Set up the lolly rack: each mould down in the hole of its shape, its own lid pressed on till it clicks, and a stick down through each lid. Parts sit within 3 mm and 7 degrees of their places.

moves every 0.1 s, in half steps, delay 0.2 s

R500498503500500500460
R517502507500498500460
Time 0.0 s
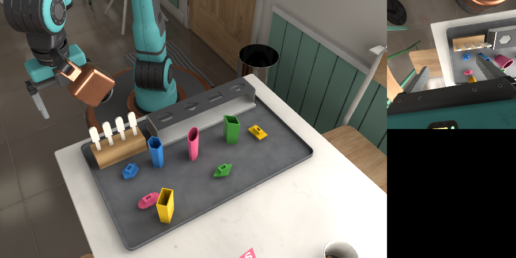C547 R427635397500600500582500557110

R543510512500496500460
R578518518500494500469
R608526524500492500500
R626530529500492500500
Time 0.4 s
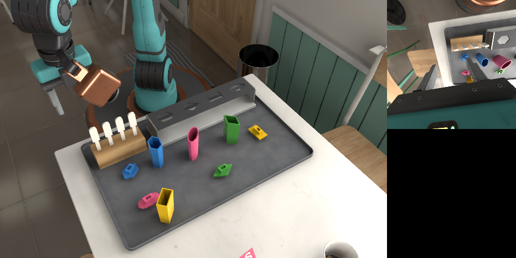C547 R431636398500600500581500558057

R633534531499490499500
R634534533499490499500
R634534530499490499500
R634534533499490499500
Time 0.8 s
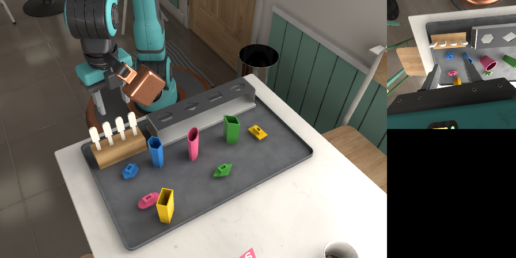C547 R452642402499600500578500563054

R634536530500490497500
R633536531500490497500
R634538530500490497500
R634538530499490499500
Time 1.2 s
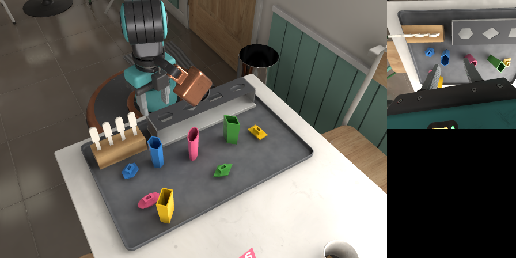C547 R475648407499600500574501567054

R636538531500490500500
R634538530501490499500
R633540531501490499500
R619538528500490497500
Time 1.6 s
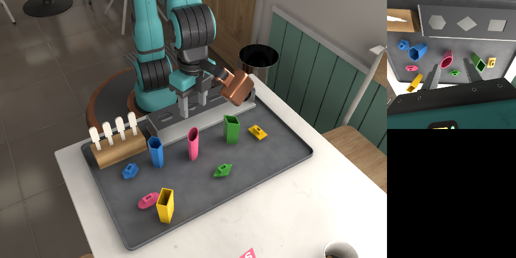C547 R499655413499600500570501572054

R601536522500492497500
R569526516500494497500
R536514508
hold
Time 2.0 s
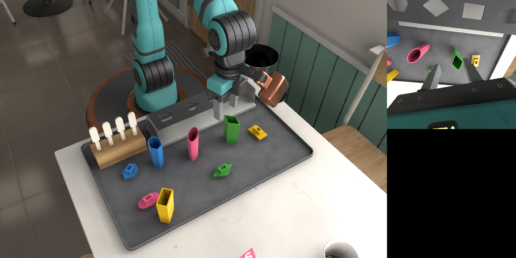C547 R518662417499600500566500575054

hold
hold
hold
hold
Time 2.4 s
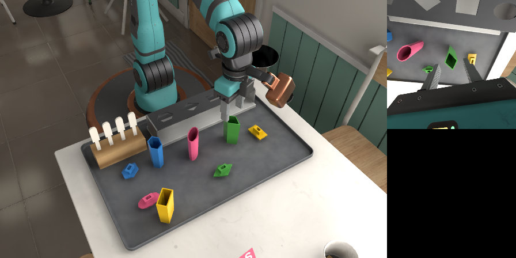C547 R521664418500600500565500576054

R499496501
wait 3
R500506500500504500500
R500520497500508500500
R502540496500508500500
R501554499
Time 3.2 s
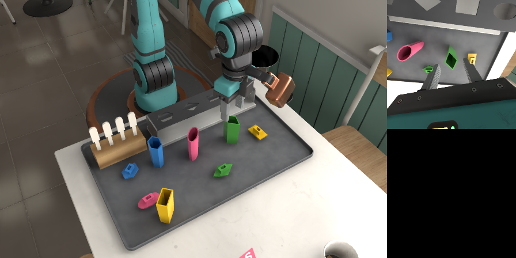C547 R521664418500600500565500576054

R500548500
R500534503
R499516501
hold
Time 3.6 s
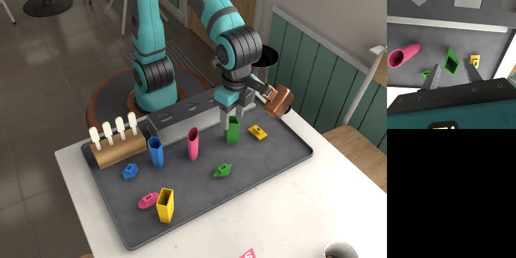C547 R522673417500600500568500573054

R499500501
hold
R500498503500500500476
hold
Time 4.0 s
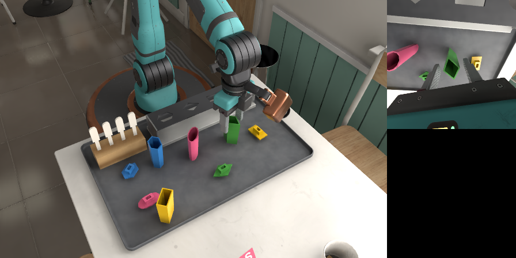C547 R522674417500600500568500573054

hold
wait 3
R497488503499494499500
R494478503499486499500
R487464509500472500500
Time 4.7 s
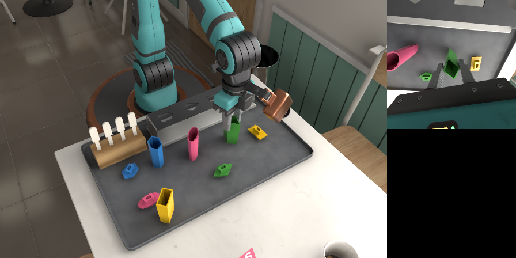C547 R522674417500600500568500573035

R479454513500462500500
R472448520500456500500
R469448522500454500500
R466452525500454500500
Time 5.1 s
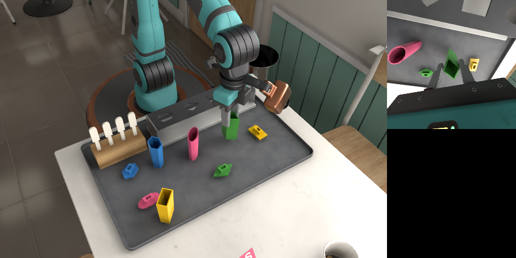C547 R519668418500600500554500584035

R465454524500454500500
R460458525500454500500
R459458526499454501500
R459460529500454503500
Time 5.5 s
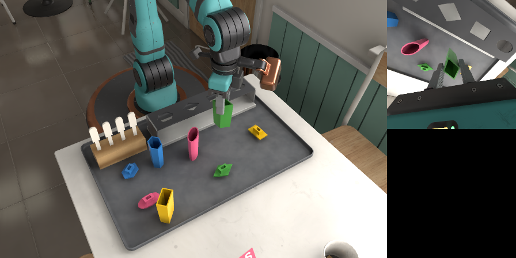C547 R514661422501600500532500595035

R459462529501454501500
R456466529501454501500
R454468530500454500500
R453472531500454500500
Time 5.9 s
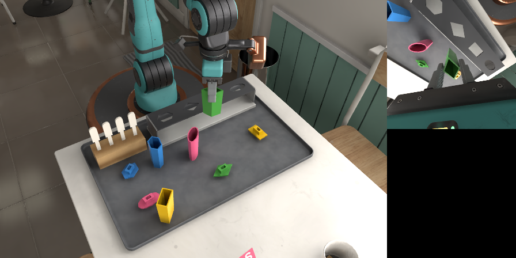C547 R506654427500600500500500600035

R453478534500452500500
R453494531500454500500
R456508529500454500500
R469520520501462501500
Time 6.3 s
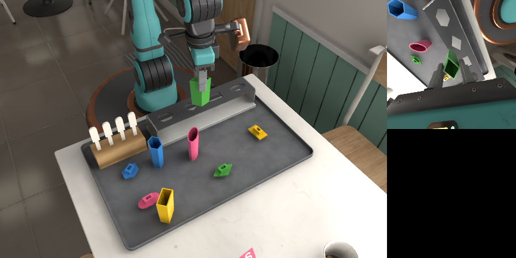C547 R499650431500600500476500597035

R484522512501472501500
R494516505
R497508503500494500500
hold
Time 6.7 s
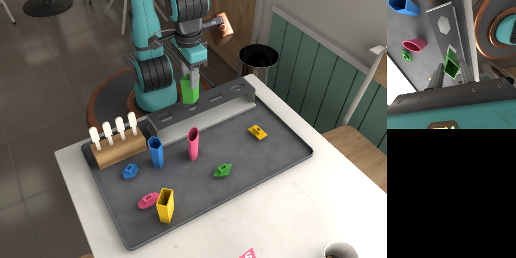C547 R493652435500600500453500588035

hold
hold
R500510503499498501500
R500526503500498503500
R500546503
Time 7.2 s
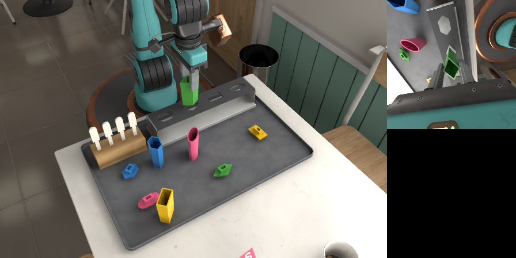C547 R493653435500600500451500587035

R500558500
R499566501
R499566501
R500552503
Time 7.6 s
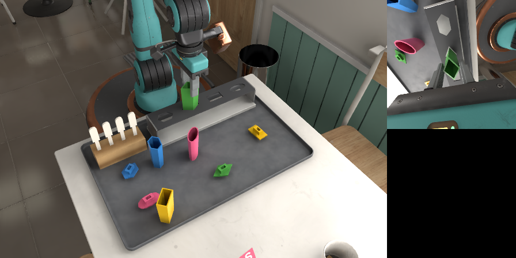C547 R493660435499600501450499586035

R500534503
R500516503
hold
R499500501
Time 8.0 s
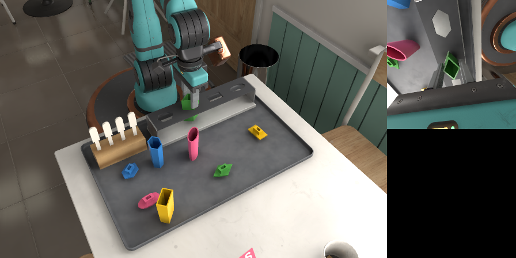C547 R493671435499600500450499586035

hold
hold
R499498501500500500519
hold
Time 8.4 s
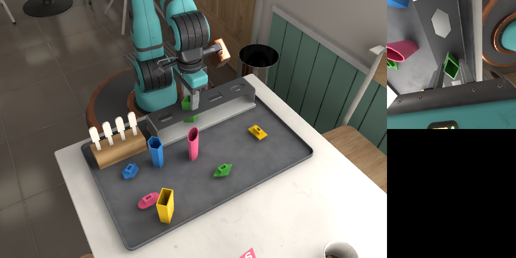C547 R493671435499600500450499586035

hold
hold
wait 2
R501478501500500500490
R500452500500498500500
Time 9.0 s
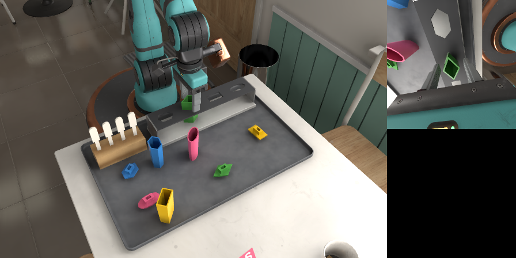C547 R493671435499600500450499586054

R496420487500492500500
R493404468500486500500
R487418431500478500500
R481446398500470500500
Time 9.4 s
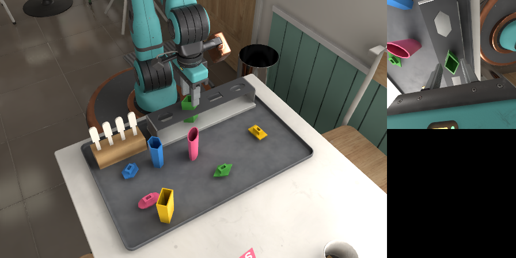C547 R493662434499600500448499585044

R476478374500464500500
R475494367500462500500
R473504365499462501500
R475508367497464500500
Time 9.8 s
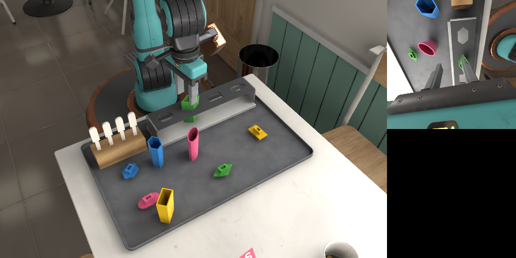C547 R491654420499600501435499576044

R475512367497464500500
R473516368499464499500
R473518368500462500500
R474522370500462500500
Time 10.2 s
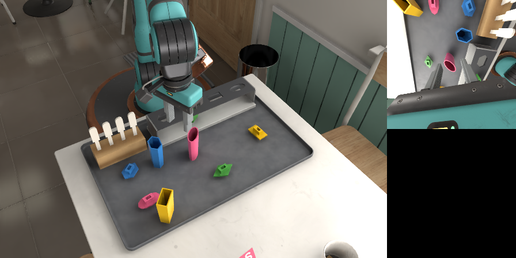C547 R486655393500600500418500557044

R477524370499464501500
R477526376497466500500
R480526397497470500500
R486522424497478500500
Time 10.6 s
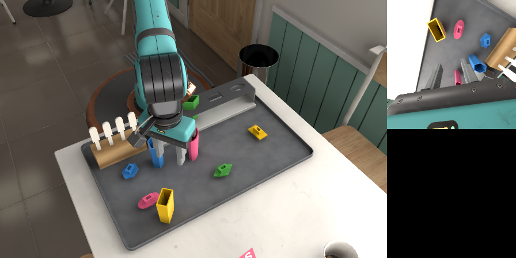C547 R482659370500600501407500537044

R492512459499488501500
hold
hold
hold
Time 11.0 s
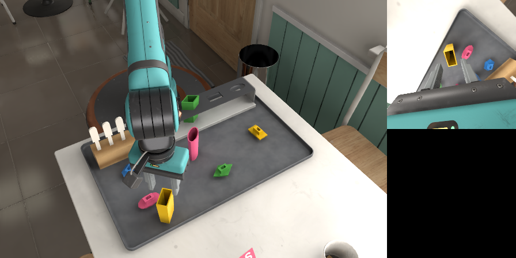C547 R479663357500600500403500526044

hold
hold
R501498504
hold
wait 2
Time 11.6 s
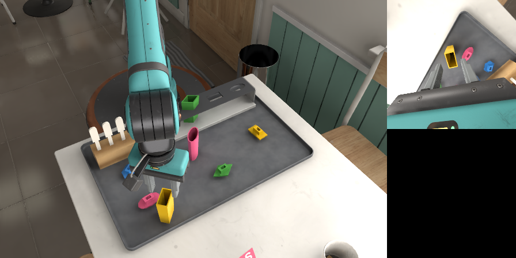C547 R479663357500600500403500526044

R503520503500498500500
R501542504
R501552504
R500542503
R500528503
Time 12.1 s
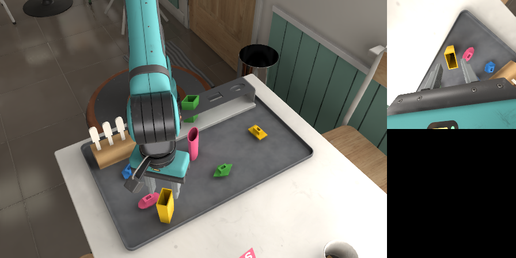C547 R479668357500600500403500525044

R501518501
R501510501
hold
R500500503
